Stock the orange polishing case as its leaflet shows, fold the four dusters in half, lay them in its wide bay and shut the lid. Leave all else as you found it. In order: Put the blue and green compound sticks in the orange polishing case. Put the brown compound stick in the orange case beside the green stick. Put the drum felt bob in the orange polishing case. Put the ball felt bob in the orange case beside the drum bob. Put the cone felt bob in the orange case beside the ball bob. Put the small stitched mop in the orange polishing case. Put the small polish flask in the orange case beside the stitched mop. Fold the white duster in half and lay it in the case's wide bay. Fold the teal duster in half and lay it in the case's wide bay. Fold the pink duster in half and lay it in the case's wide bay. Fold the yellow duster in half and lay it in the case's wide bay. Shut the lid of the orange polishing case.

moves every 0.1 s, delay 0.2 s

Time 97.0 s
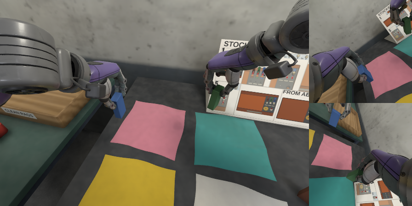C542 R546560328515598515430500572015t514530625i524559626m506561625r490542556e611515254 L476560322506598521474521406030t516477624i525432626m506432625r490457556e392530279 E510542

hold
hold
hold
hold
E496501
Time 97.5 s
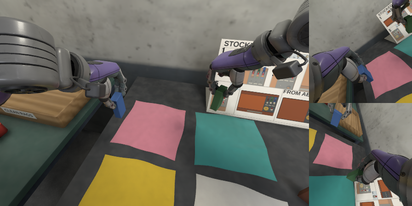C542 R547559328515598514431500572015t514530625i524559626m506561625r490542556e612513253 L476560322506598521474521406030t516477624i525432626m506432625r490457556e392529279 E510542

Lt501481495 E477502
Rt504519494r500501500 E449505
E426507
E422507
E440505
hold
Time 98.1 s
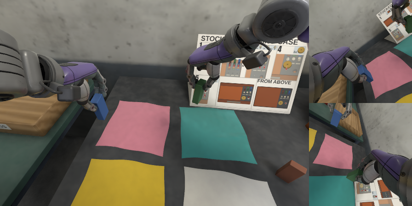C543 R524559336512598517417500555015t515530625i524559626m506561625r490543556e603513277 L456559314501598521495521402030t515477624i525432626m506432625r490457556e383529255 E497543

hold
hold
hold
hold
hold
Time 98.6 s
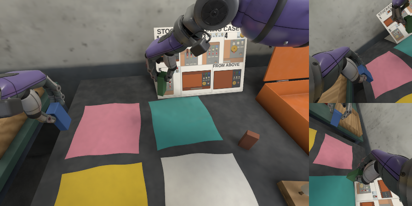C544 R506559339509598519409500541015t515530625i524559626m506561625r490543556e594512293 L443559306498598521511521403030t515477624i525432626m506432625r490457556e380529235 E488544

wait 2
B499498500
B499496500
R501499499 B500494499
B500492499
B499491499
B499489499
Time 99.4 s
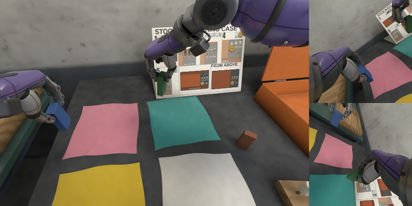C544 R506559338509598519409500541015t515530625i524559626m506561625r490543556e594512293 L443559306498598521511521403030t515477624i525432626m506432625r490457556e380529235 E488544

B499487499
B498485499
B498483498
B498482498
B499480498
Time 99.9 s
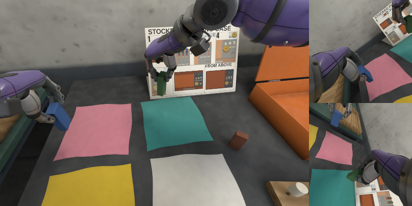C544 R506559338509598519409500541015t515530625i524559626m506561625r490543556e594512293 L443559306498598521511521403030t515477624i525432626m506432625r490457556e380529235 E488544

B498478498
B498477498
B498476498
B498474497
B497472497
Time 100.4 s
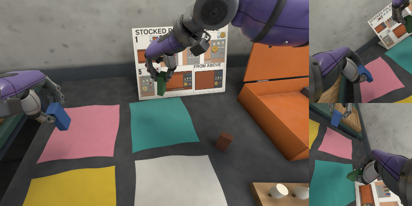C544 R506559338509598519409500541015t515530625i524559626m506561625r490543556e594512293 L443559306498598521511522403030t515477624i525433626m506432625r490457556e380529235 E488544

B497471497
B497470497
B497469497
B497467497
B497466497
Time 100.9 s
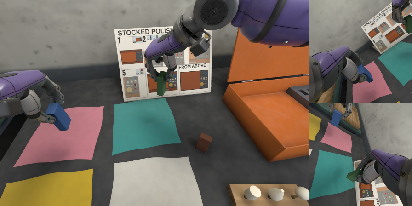C544 R506559338509598519409500541015t515530625i524559626m506561625r490543556e594512293 L443559306498598521511521403030t515477624i525433626m506432625r490457556e381529235 E488544

B497465497
B497465497
B497464496
B497463496
B497462496
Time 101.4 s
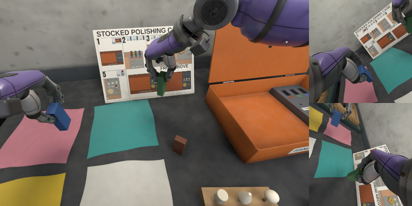C544 R506559338509598519409500541015t515530625i524559626m506561625r490543556e594512293 L443559306498598521511521403030t515477624i525433626m506432625r490457556e381529235 E488544

B496462496
B496461496
B496460497
B496459496
B497459496
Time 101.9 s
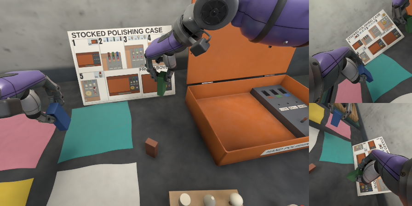C544 R506559338509598519409500541015t515530625i524559626m506561625r490543556e594512293 L443559306498598521511521403030t515477624i525433626m506432625r490457556e380529235 E488544

B497459496
B496459496
B496460496
B496460496
B496460496
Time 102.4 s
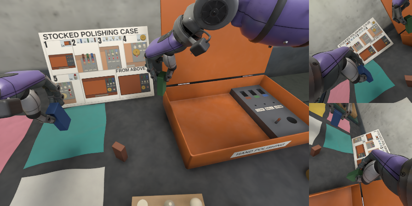C544 R506559338509598519409500541015t515530625i524559626m506561625r490543556e594512293 L443559306498598521511521403030t515477624i525433626m506432625r490457556e380529235 E488544

B497460496
B497460496
B496461497
B496461497
B497462496
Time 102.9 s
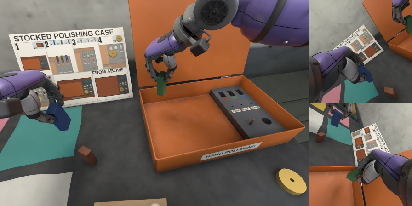C544 R506559338509598519409500541015t515530625i524559626m506561625r490543556e594512293 L443559306498598521511521403030t515477624i525433626m506432625r490457556e380529235 E488544

B497463496
B497463496
B496464497
B496466497
B497466497
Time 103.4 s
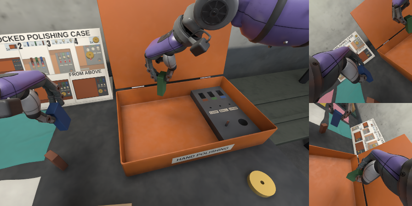C544 R506559338509598519409500541015t515530625i524559626m506561625r490543556e594512293 L443559306498598521511521403030t515477624i525433626m506432625r490457556e380529235 E488544

B498467497
B497468497
B497470497
B497470497
Rt502518494 B498472497
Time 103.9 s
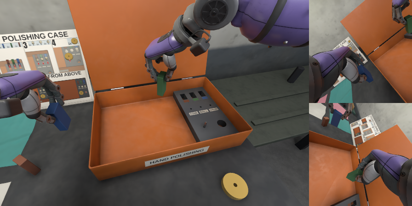C544 R506559338509598519409500541015t515530625i524559626m506561625r490543556e594512293 L443559306498598521511521403030t515477624i525433626m506432625r490457556e380529235 E488544

B498474497
B498474497
B497476498
Lt502480495m499507498 B498477498
B498479498
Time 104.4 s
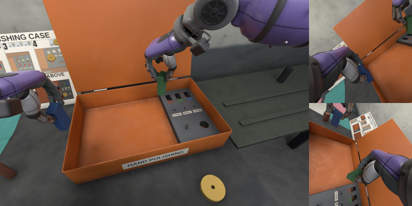C544 R506559338509598519409500541015t514530624i524559626m506561625r490543556e594512293 L443559306498598521511521403030t515477624i525433626m506432625r490457556e380529235 E488544

B498481498
B498483498
B499485499
B499487499
B499488499
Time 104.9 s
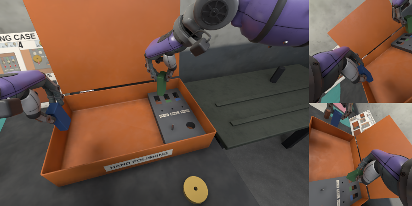C544 R506559338509598519409500541015t514530624i524559626m506561625r490543556e594512293 L443559306498598521511522403030t515477624i524432626m506432625r490457556e380529235 E488544

B499490499
B499492499
B500494499
B500496500
B500497500
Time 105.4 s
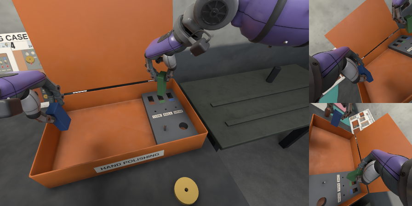C544 R506559338509598519409500541015t514530624i524559626m506561625r490543556e594512293 L443559306498598521511522403030t515477624i524432626m506432625r490457556e380529235 E488544

hold
hold
hold
R498499497497501502500
R496498493494503504500t504518494i498488495
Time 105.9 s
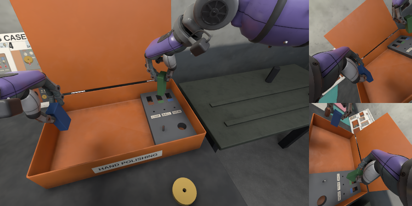C544 R506559338509598519409500541015t514530624i524559626m506561625r490543556e594512293 L443559306498598521511521403030t515477624i524432626m506432625r490457556e380529235 E488544

R495498490491505507500
R494499488489506509500
R494498487487506510500
R493497487487506509500
R493498488487506509500
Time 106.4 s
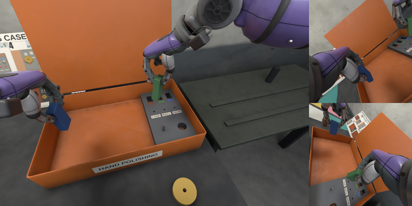C544 R503558332496600501413496549015t515530624i524559626m506560625r490543556e596514293 L443559306498598521511521403030t515477624i524432626m506432625r490457556e380529235 E488544

R493497488487506510500
R494495489487507509500
R494494489487507509500
R494493490487506509500
R494493491487506509500
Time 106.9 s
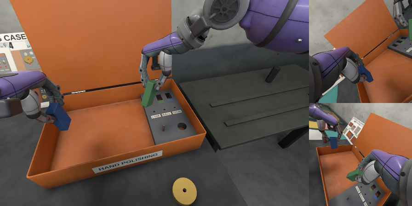C544 R499556325478595479421495561015t515530624i524559626m506560625r490543556e598517292 L443559306498598521511521403030t515477624i524432626m506432625r490457556e380529235 E488544

R494493491487507508500
R495492491487507508500e503500497
R495491492487507508500
R495491494486507508500
R496491495486507508500
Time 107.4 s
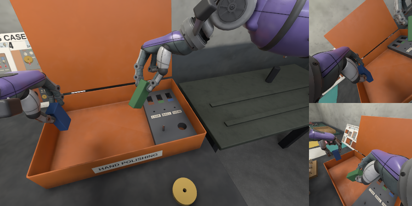C544 R495551320460583461430499571015t515530624i524559626m506560625r490543556e600518290 L443559306498598521511521403030t515477624i524432626m506432625r490457556e380529235 E488544

R496490496486507508500
R496490496487507508500
R497490496487507508500
R497492496489505506500
R498494497492504504500
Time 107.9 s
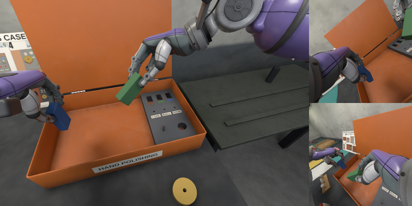C544 R492545317442564449439509579015t515530624i524559626m506560625r490543556e602521289 L443559306498598521511521403030t515477624i524432626m506432625r490457556e380529235 E488544

R498496498
R499499499499500501500
R500500500
hold
hold
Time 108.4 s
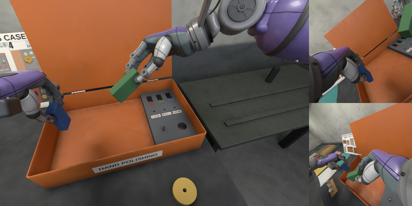C544 R491543316438557446441512580015t515530624i524559626m506560625r490543556e602521288 L443559306498598521511521403030t515477624i524432626m506432625r490457556e380529235 E488544

R500499499499501500500
R499496499498502500500e499493499
R498492498495504499500e499489499
R498488497491506499500e499486498
R498485497488508498500e500484497
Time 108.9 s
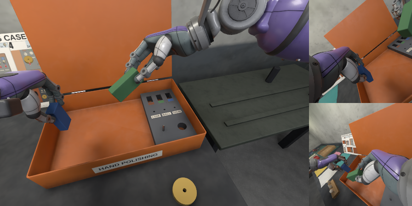C544 R490541315437556446444516581015t515530624i524559626m506560625r490543556e602519288 L443559306498598521511522403030t515477624i524432626m506432625r490457556e380529235 E488544

R498480499483512498500t502519495i498488496e497479497
R499477502475516499500e497475495
R501474506465521502500e499475492
R504472511455526507500e502478489
R507474516449529513500e507487487
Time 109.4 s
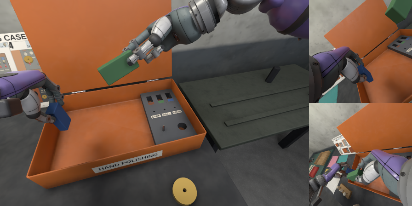C544 R489529316422532446466551579015t514529625i524558626m506560625r490543556e601507285 L443559306498598521511521403030t515477624i524432626m506432625r490457556e380529235 E488544

R510477521447531520500e512497486
R512481525450530526500e516508487
R515486527457528528500e516515489
R517492527467524526500e514518491
R518497525476519522500t504519494e512523494
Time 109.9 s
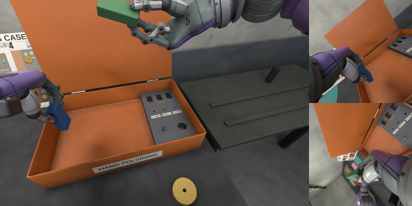C544 R494515329407464497464590525015t514529625i524558626m506560625r490543556e608508279 L443559306498598521511522403030t515477624i524432626m506432625r490457556e380529235 E488544

R517500522485514517500e509524497
R514502518490511513500e507521498
R510503512494508509500
R507503508496505505500
R506503506498503504500
